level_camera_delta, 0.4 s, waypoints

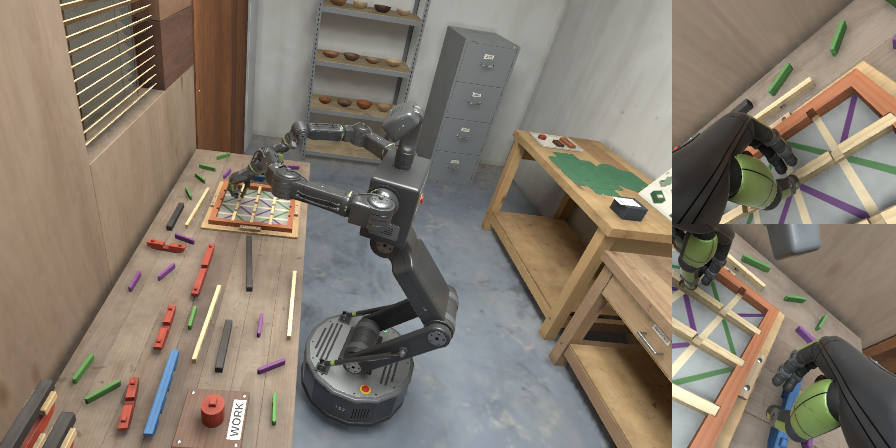R -156 889 1736, 0 100 1, -100 0 2, 21, tips 15 29 124, 24 64 126, 7 65 125, -10 40 66, -21 39 60. L -267 930 1558, -1 100 0, 100 1 3, 7, tips 15 -36 124, 24 -59 125, 7 -57 125, -10 -40 66, -21 -39 60. Base. Camera 984, 8 54 83, 99 -14 0

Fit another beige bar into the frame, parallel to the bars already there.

R500501501500500500499t500501500i500500500m500500500r500500500l500500500 L500503501500500500493t500494500i500506500m500507500r500500500l500500500 B500500500
